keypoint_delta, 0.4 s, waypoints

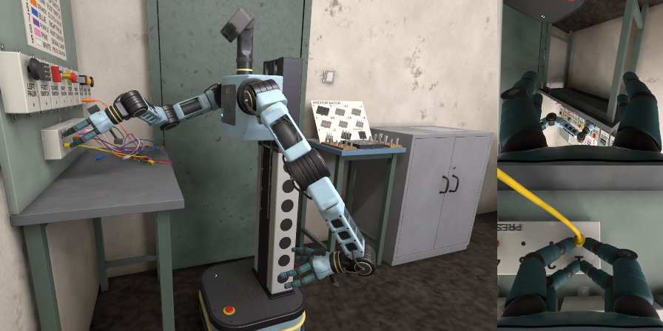R -553 142 881, -81 49 -31, 35 0 -94, 7, tips 19 -12 129, 19 11 129, -19 5 127, -19 -5 127. L 151 527 806, -83 39 41, -39 12 -91, 112, tips 19 66 131, 19 -66 131, -19 -66 131, -19 66 131. Base. Camera 1101, 1 24 97, 100 -2 0

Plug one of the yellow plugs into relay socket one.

R500502500497499504500499496t500498500i500502500m500502500r500498500 L499500500501500499501500499t500500500r500500500 B500500500
